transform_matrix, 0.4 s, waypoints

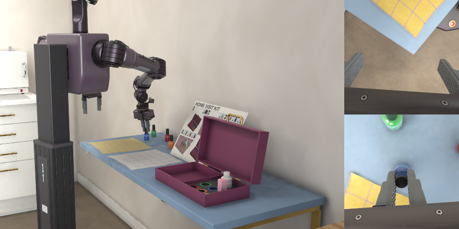R 532 86 63, 24 7 -97, 28 -96 0, 16. L 296 271 181, 0 -1 -100, -96 -27 0, 110. Base. Camera -1158 -1817 607, 70 70 -18, 71 -71 0
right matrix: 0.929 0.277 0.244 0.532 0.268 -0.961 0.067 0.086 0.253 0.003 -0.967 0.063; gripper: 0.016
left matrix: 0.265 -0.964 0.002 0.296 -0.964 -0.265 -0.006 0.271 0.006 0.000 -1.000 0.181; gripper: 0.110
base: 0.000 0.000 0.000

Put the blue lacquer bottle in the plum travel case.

right matrix: 0.948 0.197 0.251 0.519 0.191 -0.980 0.048 0.059 0.256 0.003 -0.967 0.114; gripper: 0.000
